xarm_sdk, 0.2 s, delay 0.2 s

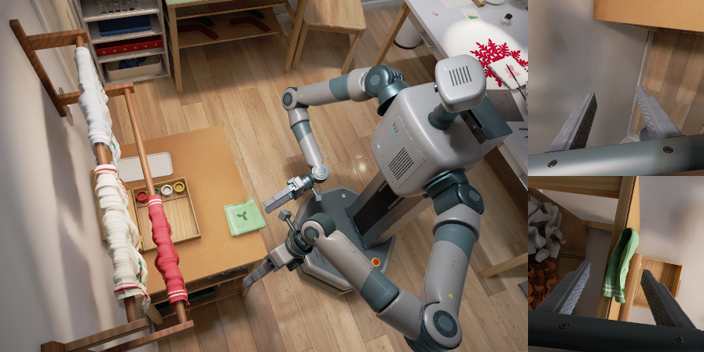R 501 -82 8, 95 23 -22, 22 5 97, 79. L 701 229 348, 57 8 -82, -77 -27 -57, 61. Base. Camera 899 432 1448, -26 -40 -88, -93 34 13
right.set_servo_cartesian([500.6, -81.5, 7.6, 102.9, -0.2, 103.3])
right.set_gripper_position(524)
left.set_servo_cartesian([700.6, 229.4, 347.9, -145.0, -5.2, -74.3])
left.set_gripper_position(402)
base.move(0.0, 0.0, 0.0)

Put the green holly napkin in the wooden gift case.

right.set_servo_cartesian([513.5, -79.0, 7.7, 102.3, 0.1, 101.3])
left.set_servo_cartesian([700.4, 229.5, 347.9, -145.0, -5.2, -74.3])
